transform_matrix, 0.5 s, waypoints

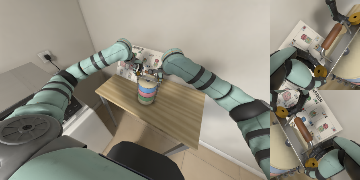R 499 31 235, 0 0 -100, 98 20 0, 21, tips 12 23 104, 20 55 105, 5 58 105. L 519 174 234, 0 1 -100, -94 35 1, 21, tips 13 -23 105, 20 -58 106, 5 -55 104. Base. Head 20 47. Camera 84 29 593, 61 23 -75, 34 -94 -1
right matrix: -0.205 0.979 0.004 0.499 0.979 0.205 -0.002 0.031 -0.003 0.003 -1.000 0.235; gripper: 0.021; thumb: 0.012 0.023 0.104; index: 0.020 0.055 0.105; middle: 0.005 0.058 0.105
left matrix: -0.350 -0.937 -0.003 0.519 -0.937 0.350 0.006 0.174 -0.004 0.005 -1.000 0.234; gripper: 0.021; thumb: 0.013 -0.023 0.105; index: 0.020 -0.058 0.106; middle: 0.005 -0.055 0.104
base: 0.000 0.000 0.000
head: 0.349 0.824

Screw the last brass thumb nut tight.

right matrix: 0.402 0.916 0.010 0.501 0.916 -0.402 -0.002 0.031 0.002 0.010 -1.000 0.235; gripper: 0.006; thumb: 0.012 0.026 0.104; index: 0.020 0.054 0.105; middle: 0.005 0.056 0.105
left matrix: -0.829 -0.559 0.002 0.520 -0.559 0.829 0.000 0.174 -0.002 -0.001 -1.000 0.234; gripper: 0.006; thumb: 0.013 -0.026 0.104; index: 0.020 -0.055 0.105; middle: 0.005 -0.054 0.105
head: 0.347 0.823
